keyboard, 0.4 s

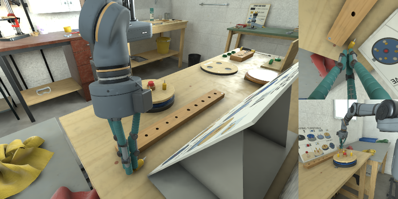R -54 323 226, 8 96 -26, 88 6 47, 8. Base. Camera 1213, -1 54 84, 100 3 0

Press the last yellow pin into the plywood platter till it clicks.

> d1 r2 s1
